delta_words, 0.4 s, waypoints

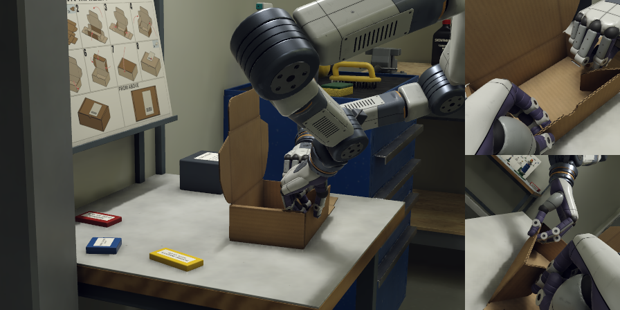R 160 435 1544, -14 87 -48, -14 -49 -86, 0, tips 21 44 80, 18 45 124, 7 44 75, -10 40 66, -22 39 60. L 158 422 1414, 24 92 32, 83 -3 -55, 0, tips 15 -40 124, 21 -53 125, 4 -50 124, -12 -47 121, -28 -49 108. Base. Camera 477, 0 22 98, 100 -1 0

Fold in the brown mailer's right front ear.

R right 2 up 4 near 5 tipaway 2 ccw 5t501501500i499502501m500500500r500500500l500500500 L right 1 down 5 near 2 tipaway 0t498474488i500513494m501510494r501501499l497501500 B500500500
